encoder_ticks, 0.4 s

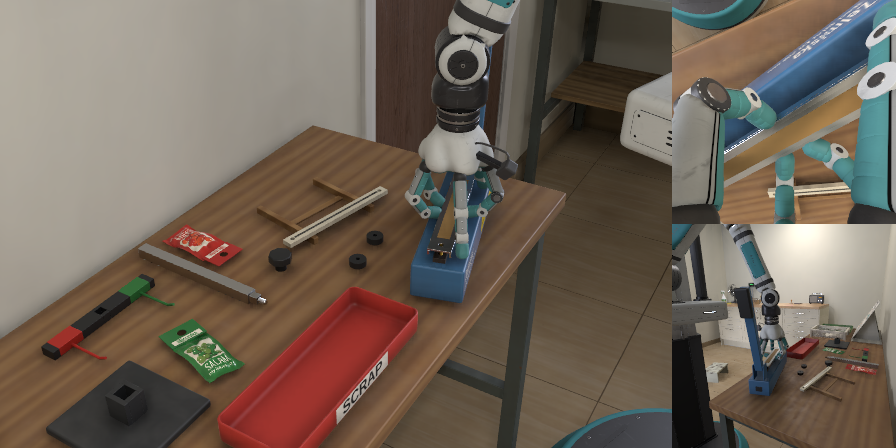R joints -45 35 123 0 22 12, 360 305 73, 0 0 -100, 83 56 0, 34, tips 0 -24 133, 101 -33 140, 14 21 132, -14 21 132, -98 -32 141. Torso joints 730. Base. Camera -346 1079 731, 66 -52 -54, -63 -78 -3
1532,2445,3442,2046,2302,2180,34,0,-24,133,101,-33,140,14,21,132,-14,21,132,-98,-32,141,730,0,0,2048

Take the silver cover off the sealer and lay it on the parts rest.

1533,2394,3450,2046,2345,2178,19,0,-17,128,101,-33,139,12,14,128,-12,14,129,-95,-31,143,730,0,0,2048
